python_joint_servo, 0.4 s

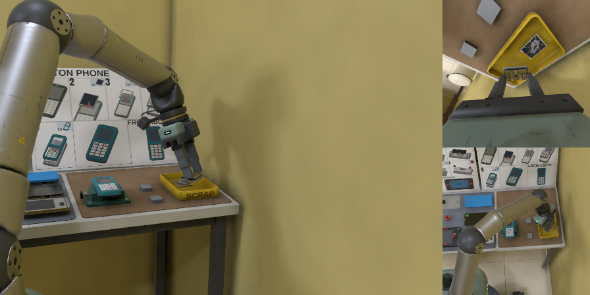R joints -69 35 -31 82 -6 65 89, 483 376 55, 28 -26 -92, 68 73 1, 45. Torso joints 327. Camera 95 -636 369, 40 89 -23, 91 -40 5
arm.servo_j([-1.203, 0.614, -0.536, 1.440, -0.100, 1.128, 1.548])
arm.gripper.move(0.045)
torso.move(0.327)

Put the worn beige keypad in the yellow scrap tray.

arm.servo_j([-1.207, 0.614, -0.542, 1.458, -0.104, 1.121, 1.562])
arm.gripper.move(0.036)
